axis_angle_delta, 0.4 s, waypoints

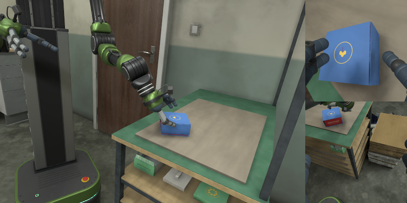R 402 -61 311, 60 63 -50, 72 -69 0, 126, tips 0 -75 146, 12 74 147, -12 74 147. L 650 356 102, 6 80 -60, 71 -46 -53, 75, tips 0 46 146, 12 -45 147, -12 -46 147. Base. Camera 1173 -117 390, -77 55 -33, 55 83 9

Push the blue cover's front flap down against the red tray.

right position: 0.0 0.0 0.0; rotation: -0.91 -0.38 -0.15 0.1
left position: -0.4 -3.6 6.3; rotation: -0.53 -0.85 -0.01 5.7; gripper: 7.5; thumb: 0.0 0.0 0.0; index: 0.0 0.0 0.0; middle: 0.0 0.0 0.0
base: 0.0 0.0 0.0
